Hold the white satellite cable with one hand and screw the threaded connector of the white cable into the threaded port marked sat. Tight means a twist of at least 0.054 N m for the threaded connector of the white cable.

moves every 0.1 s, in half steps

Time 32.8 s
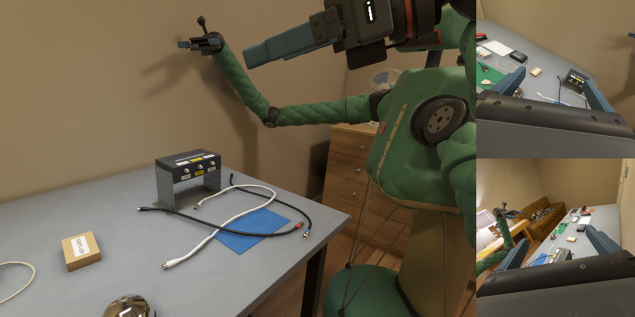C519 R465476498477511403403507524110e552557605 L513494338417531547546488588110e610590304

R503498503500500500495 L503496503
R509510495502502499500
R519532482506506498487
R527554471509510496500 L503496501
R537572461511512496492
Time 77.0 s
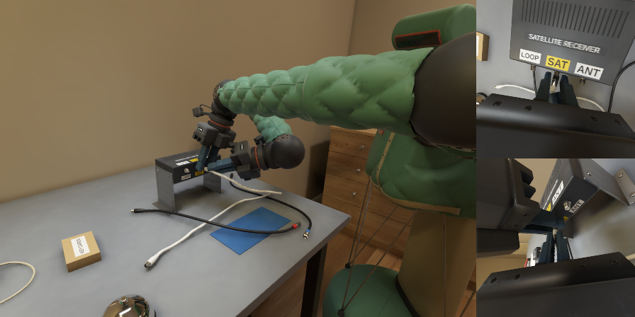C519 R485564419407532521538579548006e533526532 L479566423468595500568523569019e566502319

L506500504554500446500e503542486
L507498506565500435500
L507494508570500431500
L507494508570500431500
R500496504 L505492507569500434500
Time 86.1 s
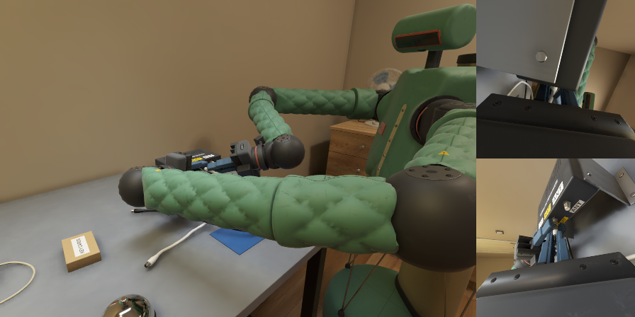C519 R485564419407531520537580548006e533526533 L481565425552512585509401508019e562535318

hold
hold
hold
hold
L501498504492500507500
L501500502478500521500
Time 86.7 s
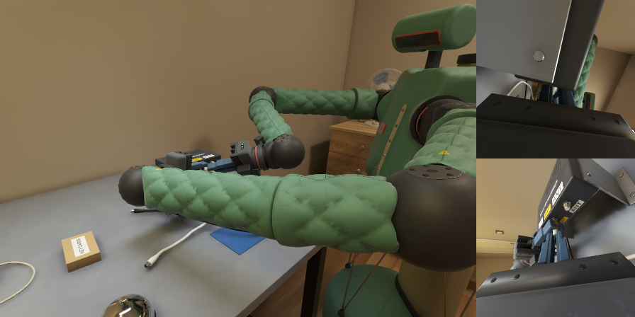C519 R485564419407531520537580548006e533526533 L481564425552514584510401510012e562535318

L501502502461500538500
L501502502444500555500
L500502500434500563500e509424496
L498502501433500566500
L497502499435502565500
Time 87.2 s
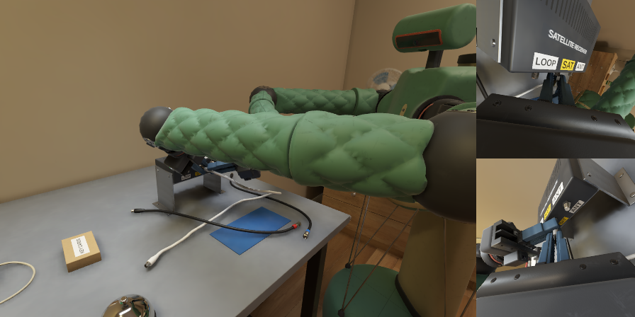C519 R485564419407531520537580548006e533526533 L481566424533569565549429551011e566517316

R499498503 L497500499437502564500
L497500499435502565500
L497498499435502565500e494440519
L497496499441502560500
L498494501455502547500
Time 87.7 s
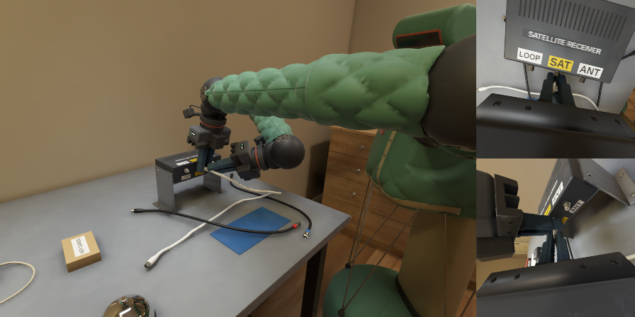C519 R485564419407531520537580548006e533526533 L479566423474596505569515571011e567500318

L501494502472502528510
L501494504489502511508
hold
L503496503
R501496504 L505498502508500493500
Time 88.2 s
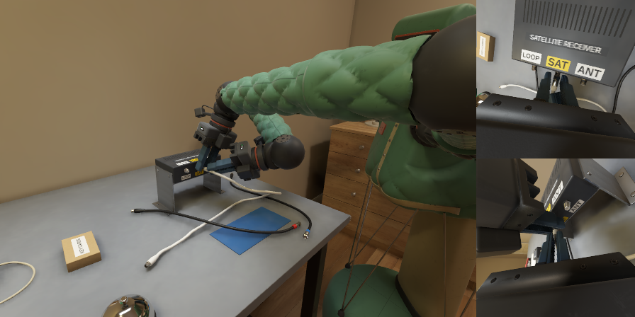C519 R485564419407531520537580548006e533526533 L479566423462592493567533567019e566498320

L506498504520500480500
R501496502 L505498502539500462500
L506498504556500445500e504546483
L507498506563500436500
L505496507569500434500
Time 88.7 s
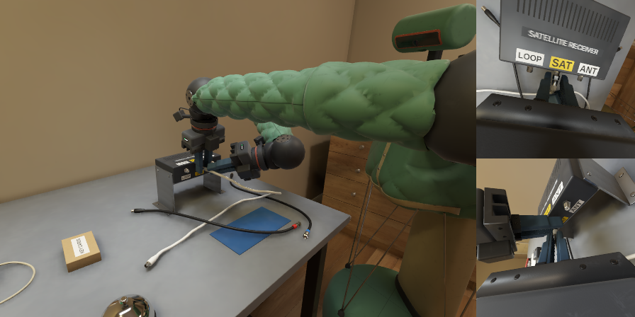C519 R485564419407531520537580548006e533526533 L480566424499595530569479569019e568506316

R500496504 L507494506569500434500
L507492506570500431500
L507492508570500431500e471578515
L505494507571500433500
R501496504 L504492505564500438500
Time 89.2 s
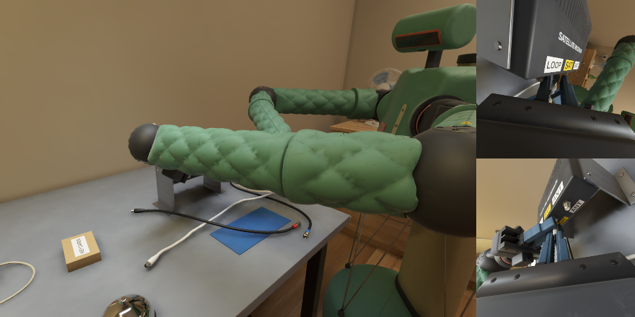C519 R485564419407531520537580548006e533526533 L481565425545545577533411533019e564525317

L503494503550500451500
L503492503533500468481
L505494502516500486500
hold
R501496502 L503498501
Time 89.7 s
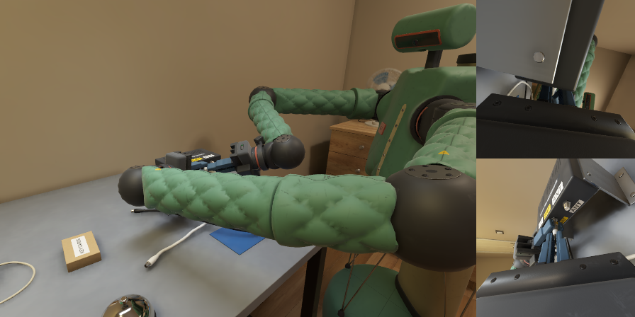C519 R485564419407531520537580548006e533526533 L481564425552512585509401509012e562535318

R501496502
hold
L503498503492500507500
L503500503478500521500
Re500508496 L503502501461500538500e498454501
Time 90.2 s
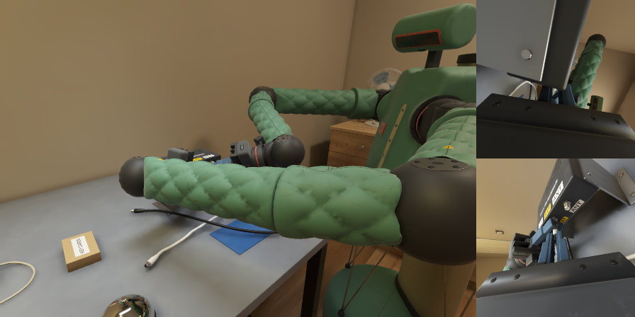C519 R485564419407531520537580548006e533526533 L481565425551522583516402516011e563533318

L502502499446500554500
L500504500434500563500
R499496503 L499502498435502565500
L499502498435502565500e508428504
L499500498433502566500
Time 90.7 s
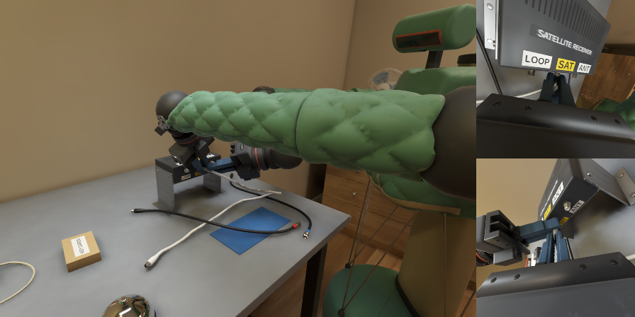C519 R485564419407531520537580548006e533526533 L480566424514588545563457564011e567513316

L499500496433502566500
R500498504 L497498499435502565500
L499496498443502558500
L500494500455502545500
R501496502 L501494502472500528500e484478521
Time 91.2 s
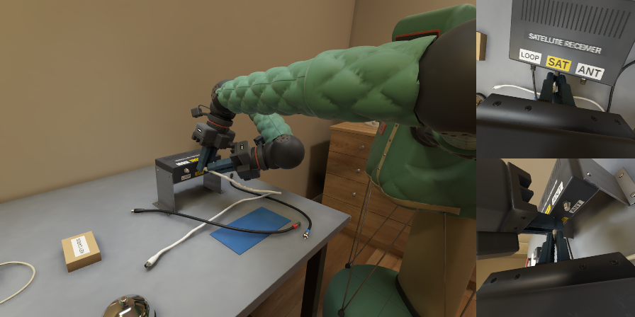C519 R485564419407531520537580548006e533526533 L479566423464593496567529568011e566498320

hold
L503494501497500503500
hold
R501496502 L503494501500500500500
hold
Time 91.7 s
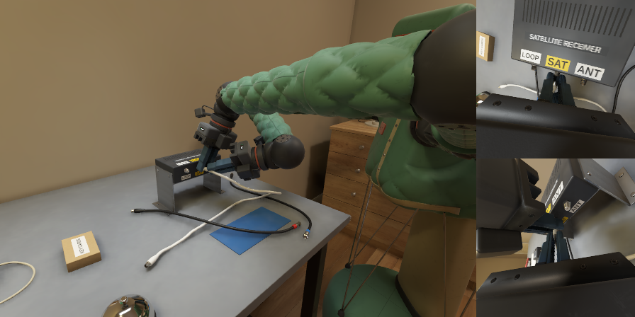C519 R485564419407531520537580548006e533526532 L479566423462592494567532567011e566496321

R501496504
L503496501
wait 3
L503496501500500500510
L503496501500500500508
hold
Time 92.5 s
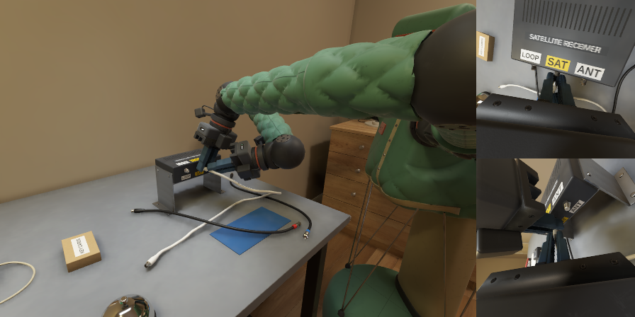C519 R485564419407531520537580548006e533526533 L479566423462592494567533567016e566496321

hold
L503498503504500494500
L504498505517500483500
L504498505534500466500
R499496503 L506498504553500448500
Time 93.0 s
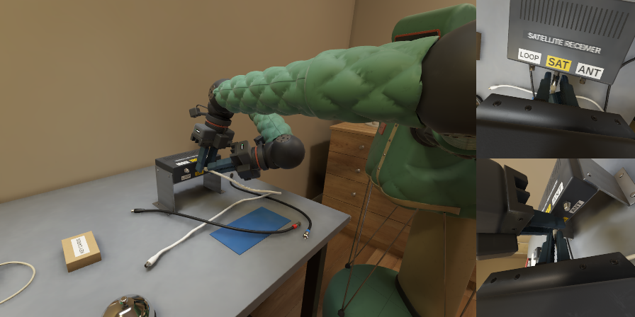C519 R485564419407531520537580548006e533526533 L479566423470595501569521569019e567500319

L507496506564500438500
L507496506570500431500e492568490
L505494507569500434500e483570500
L505492509571500433500e477576507
L507492506572500430500
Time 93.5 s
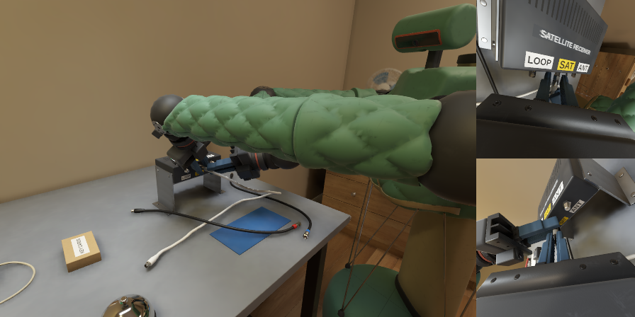C519 R485564419407531520537580548006e533526533 L480566424524580555558443558019e566516316

L506492504570500431500
L504492505564500438500
L504492505553500448500
L503492503536500465481
L505494502519500482500
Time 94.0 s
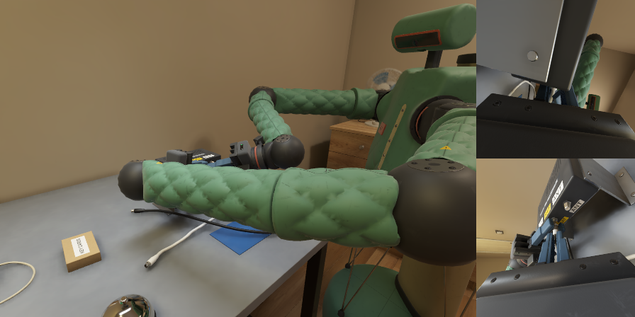C519 R485564419407531520537580548006e533526533 L481565425552515584511401511019e562534318

R501496504
hold
L503498503494500507500e487494511
L503500503481500518500
L503502503464500535500
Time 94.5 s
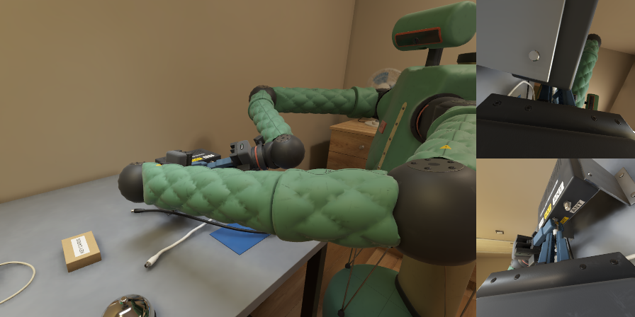C519 R485563419407531520537580548006e533525533 L481564425551520584514402514012e562532318

L503502501447502552500
L500504500436502562500e509430496
L499502498435500565500
L499502498433500566500
R499496503 L499500498435502565500e508430505
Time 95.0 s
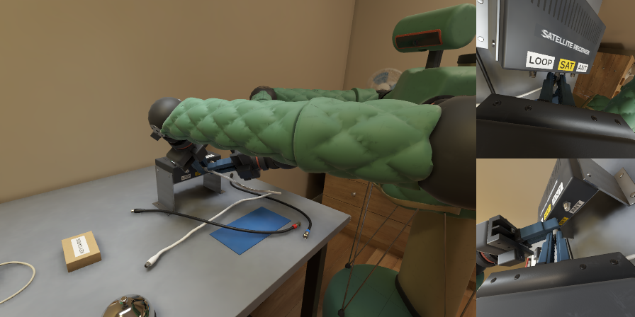C519 R485564419407531520537580548006e533526533 L480566424520583552559447561011e567513316

L499500498435502565500
R500496504 L497498499434502563500
L499496498441502558500
L500496500454502547500
L500494500469502531510e486476520
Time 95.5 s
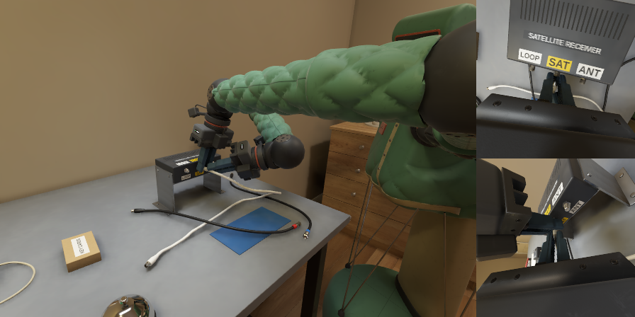C519 R485564419407531520537580548006e533526533 L479566423468595500568524569011e567498320

R501496502 L503494501484500514508
hold
hold
L503498503506502493500
L504498505519502482500
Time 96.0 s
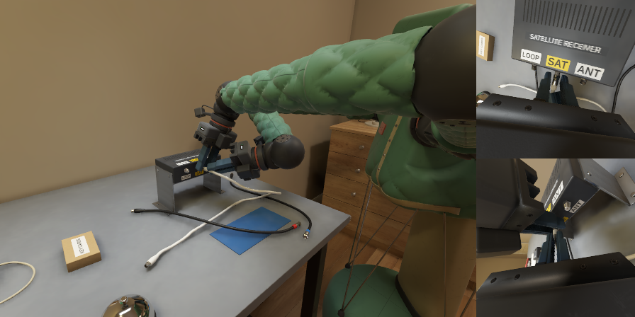C519 R485564419407531520537580548006e533526533 L479566423463593495567531567019e566496321

L504498505534500466500
L506498504551500449500
L506498504564500438500
L506496504570500431500e490568491
L507494506570500431500
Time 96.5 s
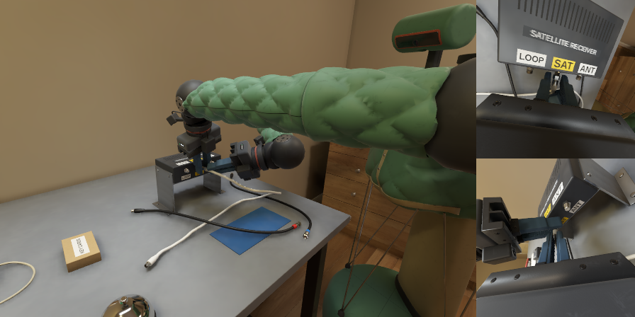C519 R485564419407531520537580548006e533526533 L480566424508592539566465567019e568508316

R500496504 L505492509571500433500
L507494506569500434500
L506492504570500431500
L504492505565500435500e472584521
L503494503551500449500e475564520
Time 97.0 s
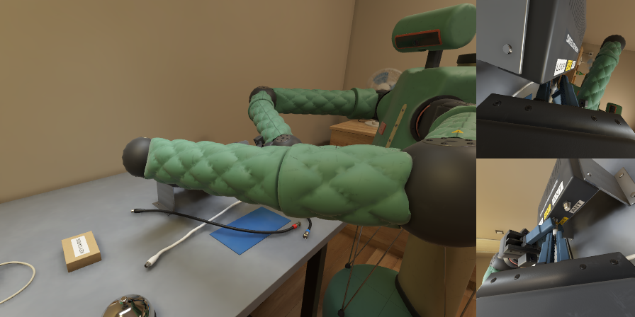C519 R485564419407531520537580548006e533526533 L481565425549533581524406524019e563528317

R501496504 L503494503535500468500
L505494502517500483500
L503496503506500493500
R501496502
hold
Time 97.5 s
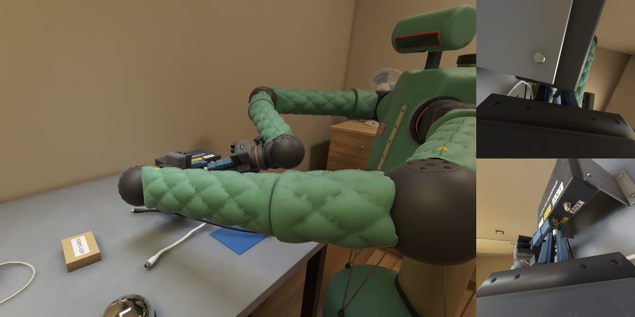C519 R485564419407531520537580548006e533526533 L481564425552512584509401509019e562533318

L503496501500500500481
R500496504
hold
hold
R501498502
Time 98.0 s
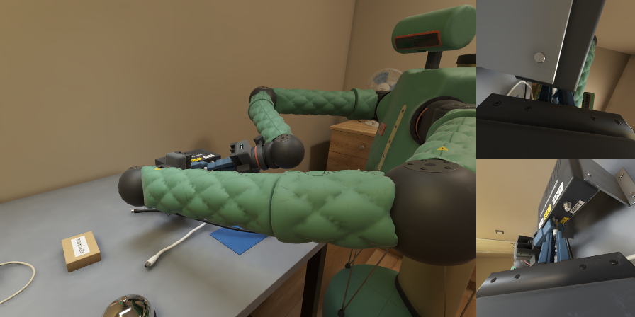C519 R485564419407531520537580548006e533526533 L481564425552512584508401509012e562534318

hold
L503498501494500507500
R500496504 L503500501481500518500
L503502501466500534500
R501496502 L503502501449500551500
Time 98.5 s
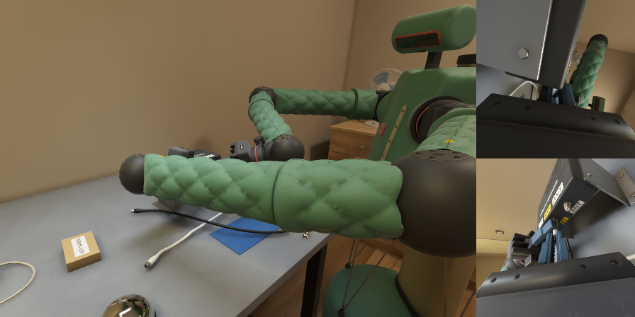C519 R485564419407531520537580548006e533526533 L481565425551524583517403518012e563529317

L500502500436500562500e509426496
L499502498433502566500
L499502498435502565500
R500498504 L497500499437502564500
L497500499435502565500e504434511
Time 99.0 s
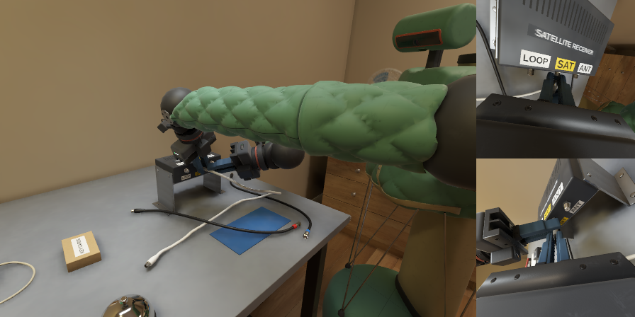C519 R485564419407531520537580548006e533526533 L480566424510590541565463566011e568509316

L497498499435502565500
L497496499440502561500
L500494500453500545500
L500494500469500531510e485474523
L501494502486502514508
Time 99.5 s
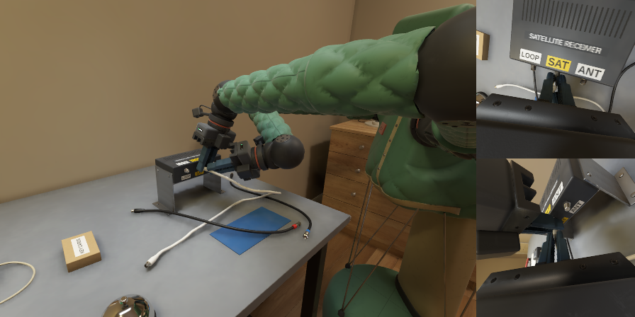C519 R484564419407531520537580548006e533526533 L479566423463593494567531568011e566495321

hold
R501496502
L505498502507500495500
L506498504519500482500
R500496504 L506498504534500466500
